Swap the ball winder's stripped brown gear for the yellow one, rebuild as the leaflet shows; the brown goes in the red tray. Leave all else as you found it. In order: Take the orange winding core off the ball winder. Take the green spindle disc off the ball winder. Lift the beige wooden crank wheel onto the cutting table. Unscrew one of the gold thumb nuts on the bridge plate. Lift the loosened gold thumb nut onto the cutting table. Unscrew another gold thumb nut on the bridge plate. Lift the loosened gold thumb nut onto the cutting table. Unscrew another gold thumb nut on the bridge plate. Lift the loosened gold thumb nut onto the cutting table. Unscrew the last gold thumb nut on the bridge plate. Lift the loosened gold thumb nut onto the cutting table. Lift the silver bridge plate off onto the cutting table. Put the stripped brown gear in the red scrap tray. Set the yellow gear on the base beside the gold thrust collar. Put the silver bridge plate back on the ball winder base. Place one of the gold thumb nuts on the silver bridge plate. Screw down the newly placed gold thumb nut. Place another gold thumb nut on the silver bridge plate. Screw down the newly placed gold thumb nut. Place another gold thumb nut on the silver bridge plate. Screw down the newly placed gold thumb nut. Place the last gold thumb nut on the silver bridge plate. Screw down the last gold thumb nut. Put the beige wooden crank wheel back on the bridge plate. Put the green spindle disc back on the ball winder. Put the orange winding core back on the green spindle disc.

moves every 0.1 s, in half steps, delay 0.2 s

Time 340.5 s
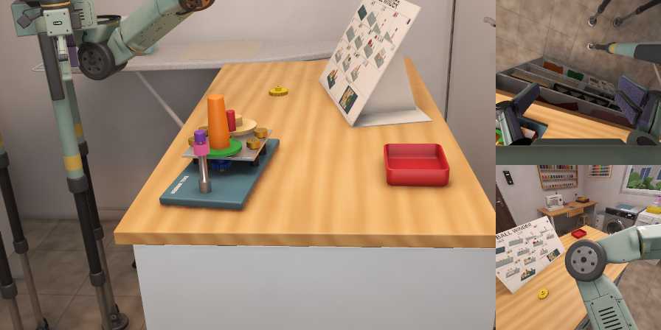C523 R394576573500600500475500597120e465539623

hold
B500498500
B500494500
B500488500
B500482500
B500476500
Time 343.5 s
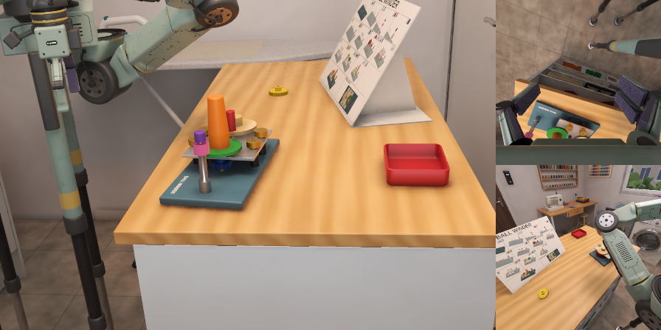C523 R411576515500600500480500598120e481539565

R593482506500522500500
R597482507500522500500e524518558
R600482507501522498500e514496573
R603480506501522498500e507488572
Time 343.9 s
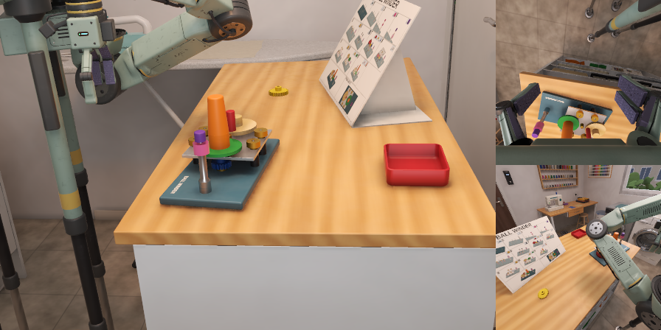C523 R428573516499600500497500600120e487548571

R600482507501522498500e502486565
R601482505500522497500e498482564
R598482505498522499500e498488551
R595482506498520499500e496490541
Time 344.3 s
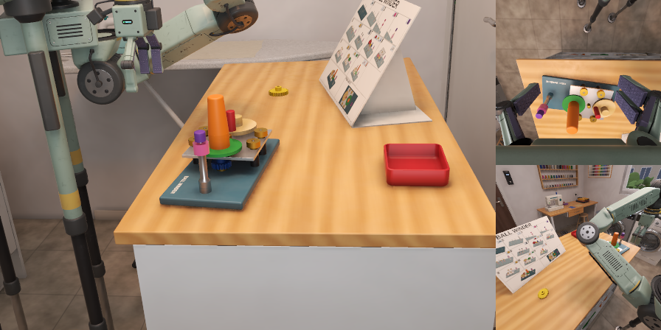C523 R450569517499600501514500599120e490547586

R584484506500512497500e491484535
R570486505e493488523
R546490502e498496509
R531494500500500500500e500500503
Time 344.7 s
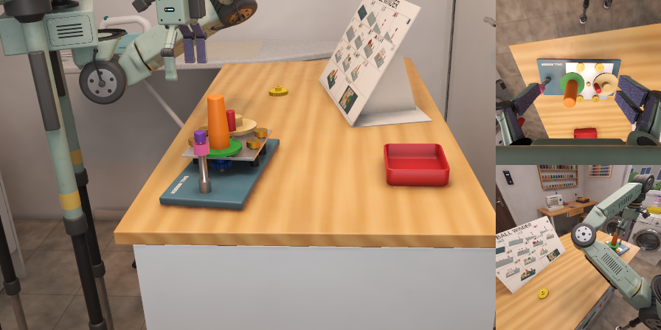C523 R469565518499600500525500597120e489544596

R518498500
R508500499
R503500500
hold
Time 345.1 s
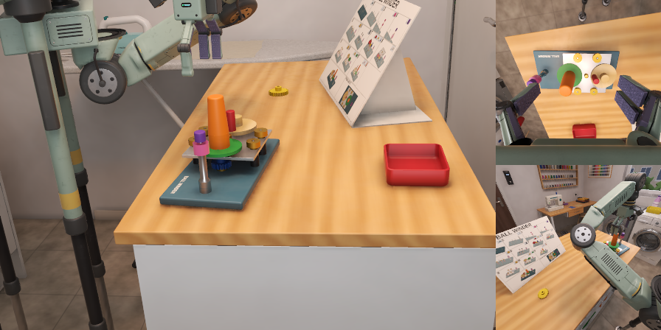C523 R475564518499600500525500597120e489544597

hold
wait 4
R512502484
R523510467501500498460
R529532457501500498460
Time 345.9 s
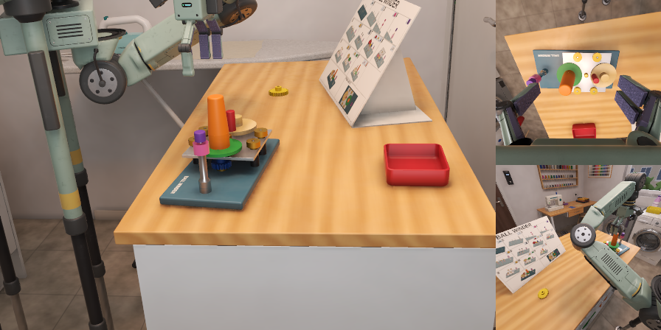C523 R475564518500600500525500597120e489544597

R529554457498500499460
R519572472498500499460
R506580490498500499460
R500564500498500499460
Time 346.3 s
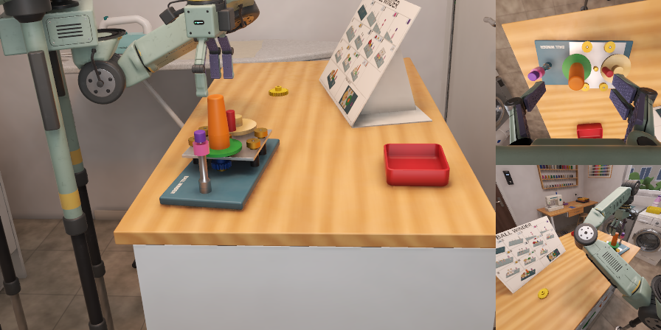C523 R481572509500600500525500597102e490547591

R499542502499500502467e503508515
R500522500e495488515
R500512500500500500500e494484510
R500506500e496490507
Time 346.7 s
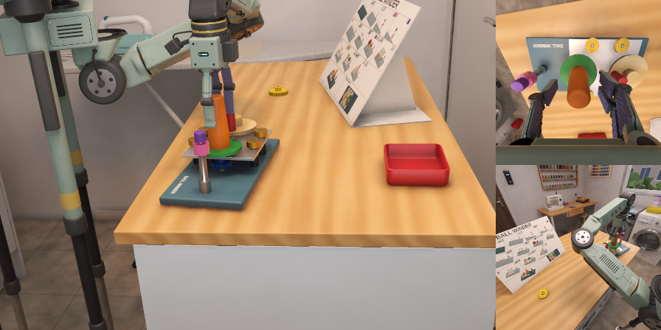C523 R481585509500600500525500597066e493553593

Re499498502
hold
hold
hold
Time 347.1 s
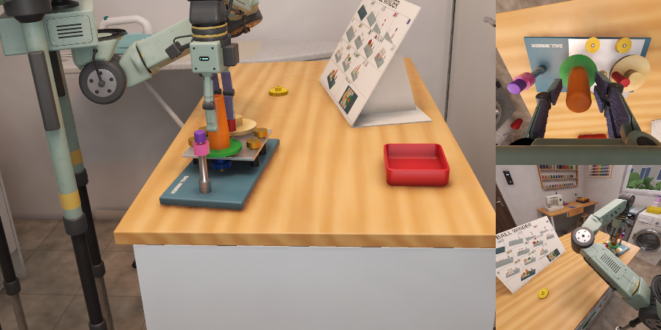C523 R481586509500600500525500597056e492551594

R500502500
R499502502500500500470
hold
R500500500
hold
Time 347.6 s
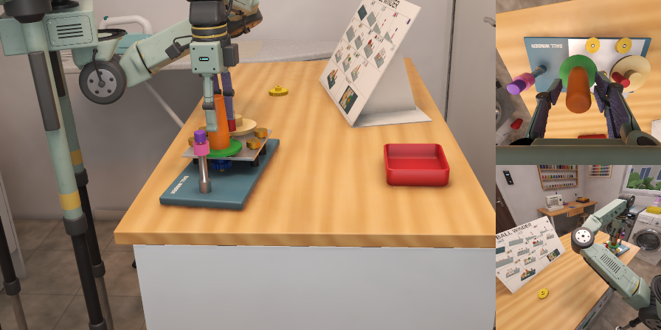C523 R481586509500600500525500597054e492551595

hold
hold
hold
hold
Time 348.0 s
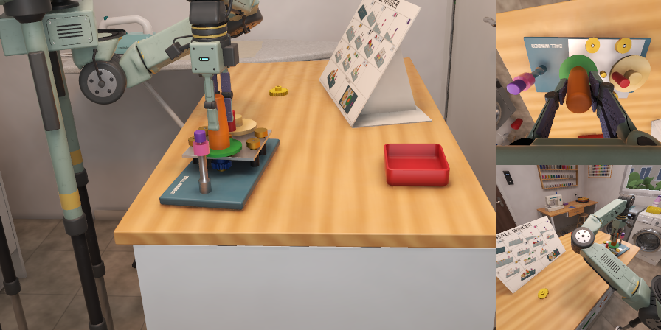C523 R481586509500600500525500597036e492551595

hold
hold
hold
R500494500
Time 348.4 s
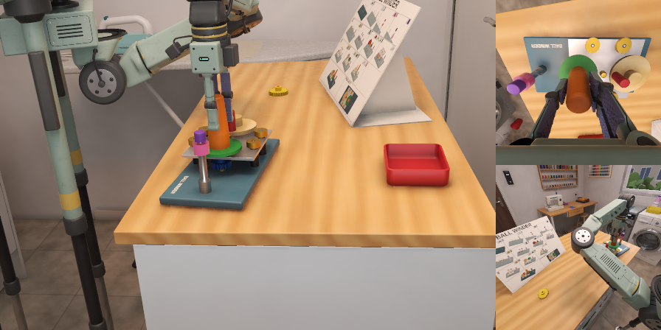C523 R481586509500600500525500597036e492551595

R500488500
R500484500
R500484500
R500486500
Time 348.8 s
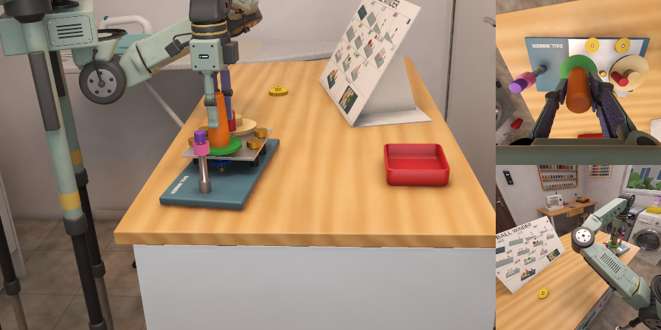C523 R481585509500600500525500597036e492550594

R500490500
R500492500
R500494500
R500494500
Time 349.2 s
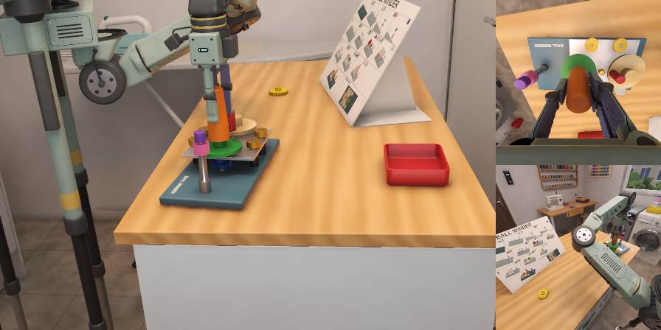C523 R481582509500600500525500597036e491549594

R499494502
R500494500
R500492500
R500494500
